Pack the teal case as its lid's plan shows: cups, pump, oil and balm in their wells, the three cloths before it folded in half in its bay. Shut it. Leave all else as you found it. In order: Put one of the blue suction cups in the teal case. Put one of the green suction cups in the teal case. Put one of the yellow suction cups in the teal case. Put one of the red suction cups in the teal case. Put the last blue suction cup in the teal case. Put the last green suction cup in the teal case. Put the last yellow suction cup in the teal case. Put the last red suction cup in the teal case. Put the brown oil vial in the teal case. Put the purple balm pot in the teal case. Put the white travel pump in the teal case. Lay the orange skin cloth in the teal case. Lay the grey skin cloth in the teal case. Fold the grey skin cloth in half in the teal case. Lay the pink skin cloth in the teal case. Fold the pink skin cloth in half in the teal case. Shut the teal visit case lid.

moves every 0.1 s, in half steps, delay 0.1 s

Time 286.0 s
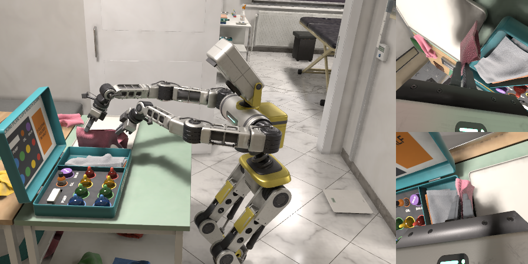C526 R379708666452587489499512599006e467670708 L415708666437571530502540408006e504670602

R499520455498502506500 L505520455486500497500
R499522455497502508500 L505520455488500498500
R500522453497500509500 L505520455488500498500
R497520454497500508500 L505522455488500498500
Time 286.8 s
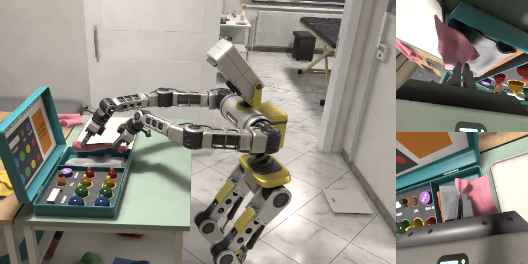C526 R379716647446583487499515599006e467674697 L415716647438576518502525403006e504671591

R499508480 L503508480
L504504495496502499500
hold
R498500499499500502500
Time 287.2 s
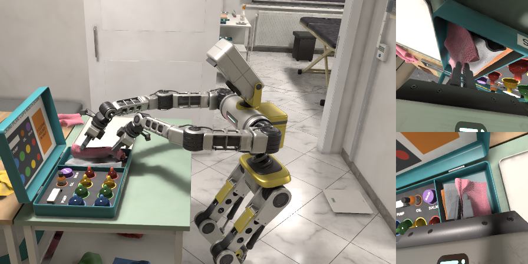C526 R379718643445582486499516599006e467675694 L415718643438577516501521402006e504671588

hold
hold
R497504490499500504500 L503504491498500499500
R497510480496502505500 L503508480
R497512473 L505512474496502499500
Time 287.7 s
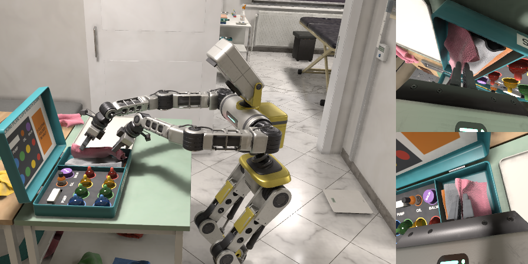C526 R379718642444582486499516599006e467675693 L415718642438577516501521402006e504672588

R496512475497502503500 L504512476
R495514479496500505500 L505514480496500499500
R495518485497500508500 L505518485496500499500
R496518488497502508500 L504520489496502499500
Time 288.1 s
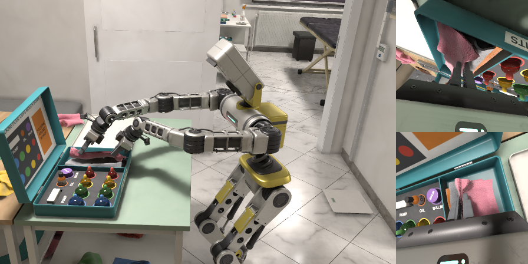C526 R379721636442580485499518598006e468677688 L415721637438577514501519402006e505673584

R495518490496502505500 L506520489496502499500
R496512492 L507512492496500499500
hold
R496500501 L506500502
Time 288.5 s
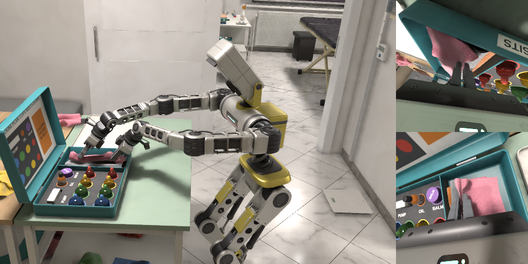C526 R379724634440579484499519598006e468679688 L415724634438578513501518402006e505674583

hold
hold
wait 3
R496506501 L506506500
R496512499499502502508 L505512498498502499509
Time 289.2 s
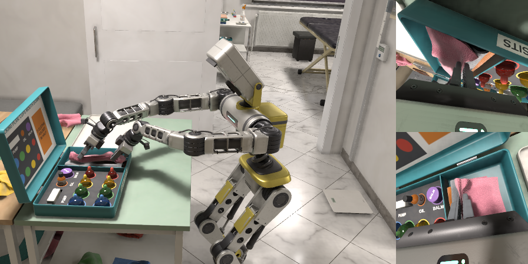C526 R379724634440579484499519598006e468679687 L415724634438578513501518402006e505674583

R494512498 L505512498
R497508497 L503508497
R501506492 L502504494
R500504494 L501504492500500500500
